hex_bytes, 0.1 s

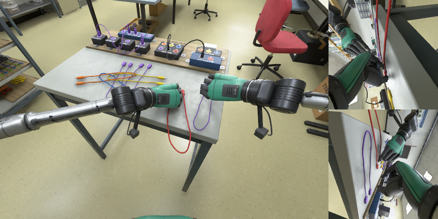R 157 348 381, -5 56 83, -100 -5 -3, 12, tips 15 27 124, 15 66 126, 6 43 74, -10 40 66, -21 39 59. L 30 392 392, 17 55 82, -98 4 17, 10, tips 13 -29 125, 15 -65 125, 6 -43 74, -10 -41 66, -22 -39 60. Base. Head 0 40. Camera 402, 0 77 64, 100 0 0

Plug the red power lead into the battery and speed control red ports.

800800800800800800DEB800800800800800800800800800800800800800800800800800800800800800FCF800800800800800800800800800800800800800800800800800800800800
